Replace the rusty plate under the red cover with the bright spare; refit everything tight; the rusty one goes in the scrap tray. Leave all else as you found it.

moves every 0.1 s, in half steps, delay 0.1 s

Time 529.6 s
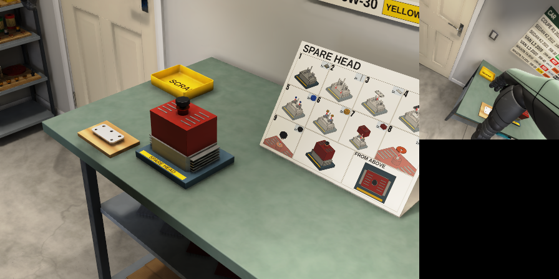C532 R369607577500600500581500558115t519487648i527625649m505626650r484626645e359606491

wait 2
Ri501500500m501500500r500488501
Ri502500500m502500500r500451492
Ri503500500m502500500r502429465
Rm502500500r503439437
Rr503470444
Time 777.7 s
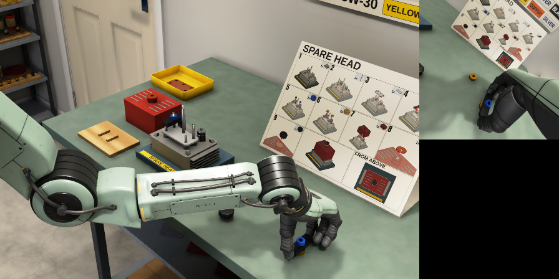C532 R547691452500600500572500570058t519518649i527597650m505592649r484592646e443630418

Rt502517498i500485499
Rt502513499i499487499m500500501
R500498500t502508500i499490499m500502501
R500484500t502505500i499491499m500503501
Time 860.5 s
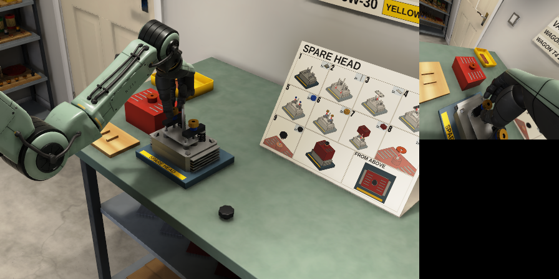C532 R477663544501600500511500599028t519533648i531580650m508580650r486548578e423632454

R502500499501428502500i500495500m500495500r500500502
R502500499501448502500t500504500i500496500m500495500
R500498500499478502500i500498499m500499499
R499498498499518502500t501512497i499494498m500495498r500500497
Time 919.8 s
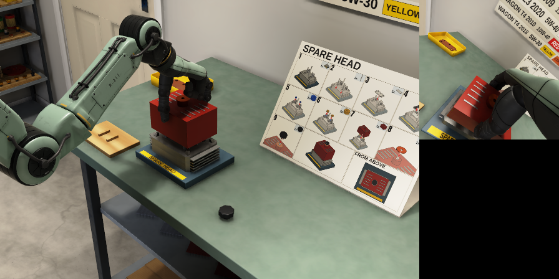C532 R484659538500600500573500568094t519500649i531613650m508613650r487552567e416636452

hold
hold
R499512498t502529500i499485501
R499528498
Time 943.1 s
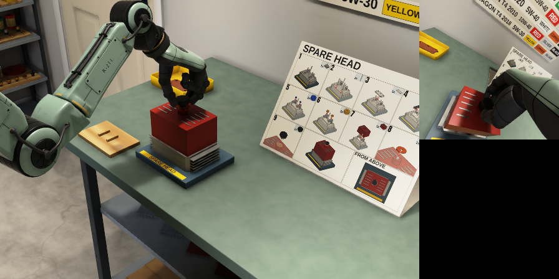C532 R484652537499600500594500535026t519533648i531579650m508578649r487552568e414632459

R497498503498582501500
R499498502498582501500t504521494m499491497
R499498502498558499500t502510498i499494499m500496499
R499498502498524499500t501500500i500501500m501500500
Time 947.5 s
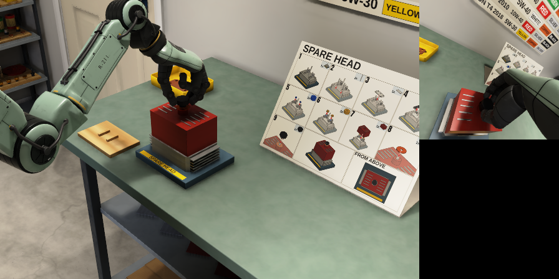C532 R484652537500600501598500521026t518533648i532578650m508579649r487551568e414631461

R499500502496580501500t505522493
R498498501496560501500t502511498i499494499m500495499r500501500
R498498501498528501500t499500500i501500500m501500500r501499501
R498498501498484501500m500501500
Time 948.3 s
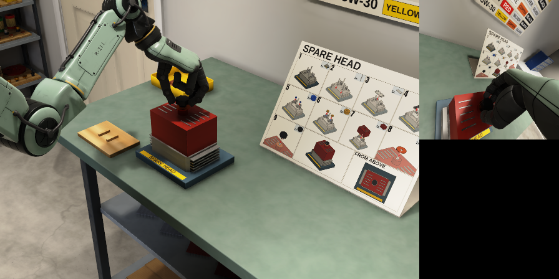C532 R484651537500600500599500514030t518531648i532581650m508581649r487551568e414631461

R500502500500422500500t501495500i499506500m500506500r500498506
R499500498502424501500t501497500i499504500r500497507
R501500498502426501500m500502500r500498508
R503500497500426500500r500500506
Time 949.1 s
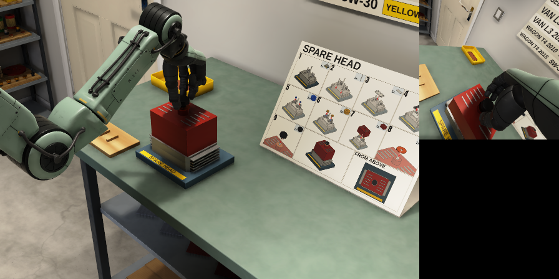C532 R484652538501600500524500597040t519527648i531586650m508587649r487548579e427630453

R501500498499420502500t501504501i500495500m500496501
R501500498499418502500t501507501i500494500m500493501
R502500499501418502500t500504500i500494500m500495500
R502500499499422502500t500505500i500495500m500494500
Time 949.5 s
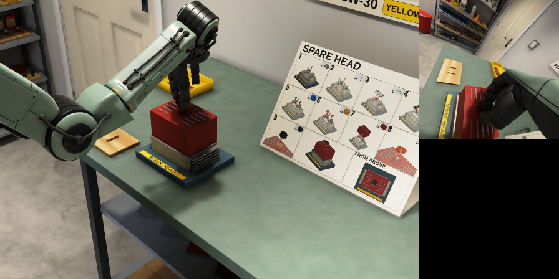C532 R484652537501600500464500593031t520531649i531581650m508582650r487548580e439620459

R500500500499444502500t500506499i500497499m500497499
R500498500499476502500t501515496i499492497m500493497r500500497
R498498499501514502500t502525492i498488496m500490495r500500496
R498498499500550500500t501518495i499491498m500493497
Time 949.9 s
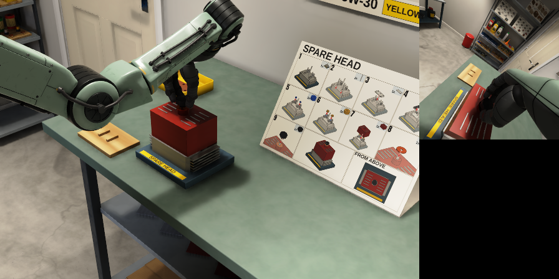C532 R484652538500600500437500577027t520532649i531579650m508579650r487549578e443614462

R498498499500570500500t502519495r500500496
R498498501500578500500t502520494i498490497m499491497
R498498501500580500500t503523493i498488496m499490496r500500497
R498498501500580500500t503524492m499489496r500500497
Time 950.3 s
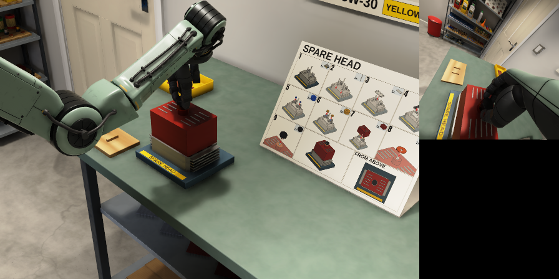C532 R484652537500600500485500599026t519533648i531579650m508579649r487549574e432627454

R498498501500580500500t504524492r500501497
R498498501499578498500r500501497
R498498501499576498500
R498498501499576498500t504524493r499501498
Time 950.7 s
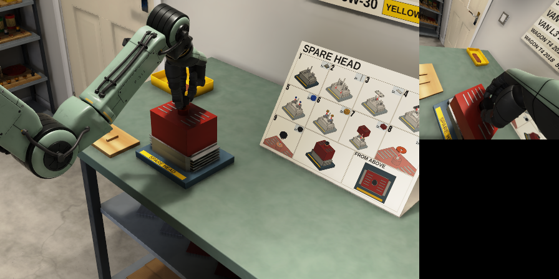C532 R484652537499600500544500590026t519534648i531579650m507579649r487549570e421633452

R499498502499576498500
R499498502499576498500
R499498502498576501500r500502499
R499498502498576501500
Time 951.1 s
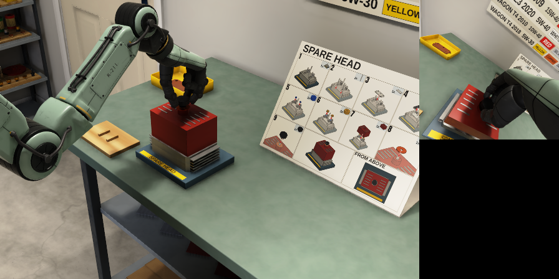C532 R484652537500600501586500550026t519534648i531579650m507579649r486550568e415633456

R501498502498578499500
R501498502498580499500
R501498502498582501500
R501498502498564501500t502512497i499494498m500495498
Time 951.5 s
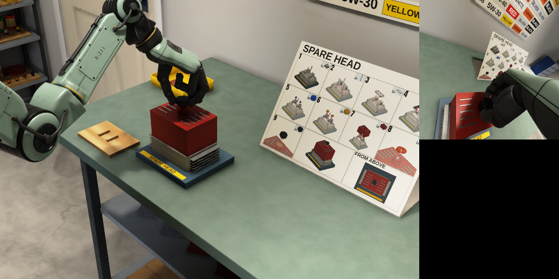C532 R483652538500600501600500493026t519534648i531579650m507579649r486552568e415627467

R500498500498532499500t500499500i500499500m500499500
R500498500498490499500i500501500m500501500
R500498500498448501500i500501500
R498500499500424500500t501500500i500501500m500501500
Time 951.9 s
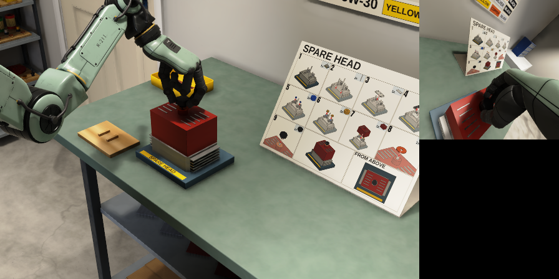C532 R484652538500600500598500482029t519531649i531580650m507580650r486552568e415627467

R499500498500418500500t500499500i500501500m500501500
R499500498500420500500t500495500i500505500m500505500r500500501
R499502498501424502500t500495500i499506500m501506500r500498505
R501502498501424502500i499504500r500499506
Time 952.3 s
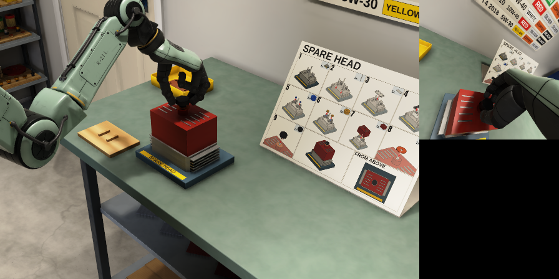C532 R483652538500600499591500542035t519529649i531583650m507583650r486552568e415633456

R502500499502424499500m501501500r500499506
R502500499502424501500r500499506
R501502498501426502500r500498505
R502500499501426502500r500498504
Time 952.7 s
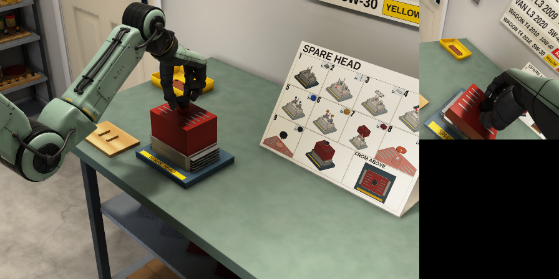C532 R483652537501600500552500585040t519526649i531586650m508586650r486550576e421633452

R502500499501424502500
R502500499501420502500t500501500r500500502
R501500498501420502500t500504500i500497500m500496500r500500501
R501500498501418502500t500505500i500493500m500495500
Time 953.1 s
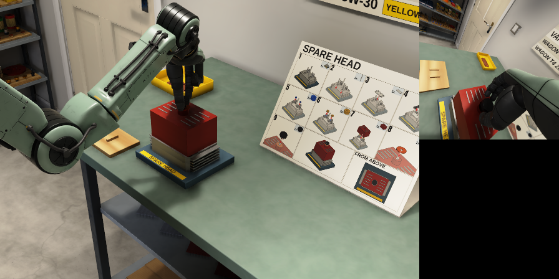C532 R484652538501600500495500600040t519527649i531586650m508586650r486549580e432626455

R502500499499420502500i500496500m500495500
R502500499499422502500t500504500i500496500m500495500
R500498500499440502500t500504500i500496500m500495500
R500498500499472502500t500501500i500499500m500499500
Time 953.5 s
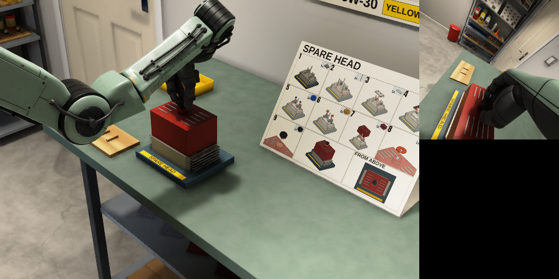C532 R484652537501600500440500580030t520531649i531581650m508580650r486549580e443613462

Rt500509498i499496499m500497498r500500498
R499498498500500500500t501519495i499492498m500493497r500500496
Rt502525492i499489496m499489495
Rr500500496
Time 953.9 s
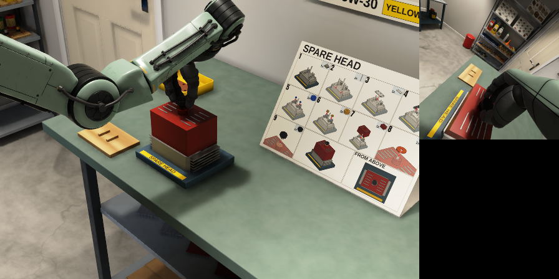C532 R484652537500600500435500576028t520533649i530580650m508579650r486549578e444612463

Rt502524493i498487497m499487496r500500497
R498498501r500500497
Rr500501497
R498498501r500501497
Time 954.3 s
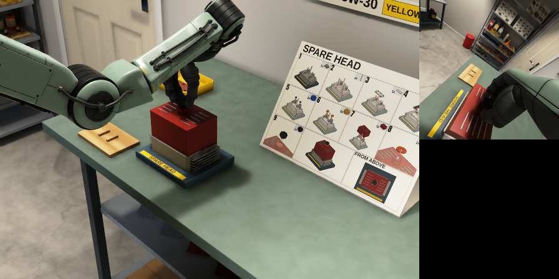C532 R484652537500600500435500576026t520533648i530579650m507578650r486549573e444612463

R498498501
Ri499489496m500489495r500501497
hold
hold
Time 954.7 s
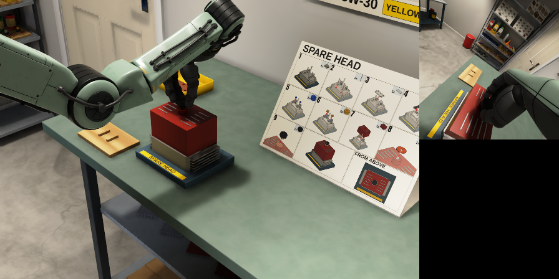C532 R484652537500600500435500576026t520533649i531578650m508578650r486550570e444612463

R498498501500532500500m500489496r500501498
R498498501500562500500
R498498499500576500500
R498498499500580500500
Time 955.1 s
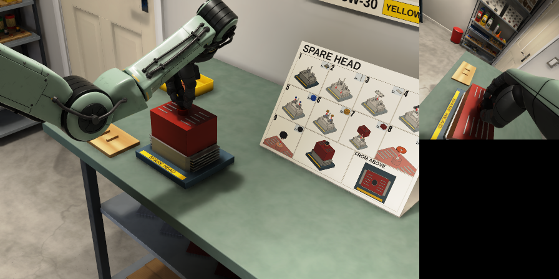C532 R484652537500600500461500592026t519533649i531578649m508578650r486551567e437622457

R496498501502582499500
R496498501501582498500
R496498501499580498500
R498498501500576500500
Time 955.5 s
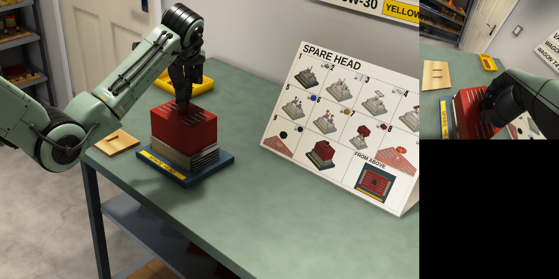C532 R484652537500600500522500597026t518533649i531578649m508579650r486551567e425631452

R498498501500576500500
R496498501499576498500
R496498501499576498500
R496498501500576500500
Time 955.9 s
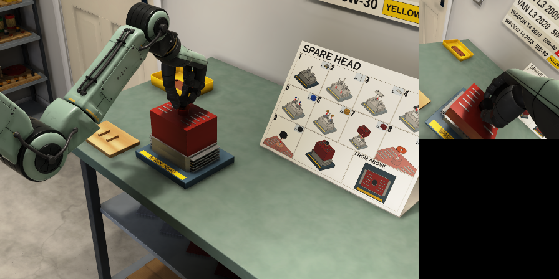C532 R484652538500600500572500569026t518533648i531578649m508579650r486551567e417634454

R498498501500576500500
R498498501498578499500
R498498501498580499500t504525492m499487495
R498498501498582501500
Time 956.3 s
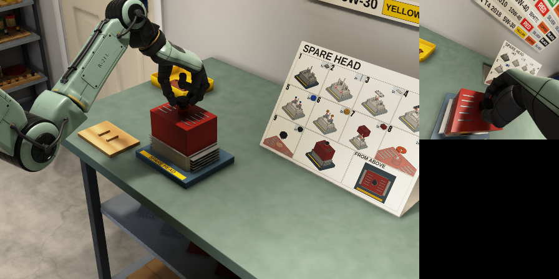C532 R484652538500600500599500517026t519534648i531578649m508579650r486551567e414630463

R498498501498578501500t503520494i498491498m500489496
R498498501498552499500t501507498i499496499m500496498
R498498501498516499500t499500500i501500500m501500500
R498498501500472500500t500499500i500501500m500501500
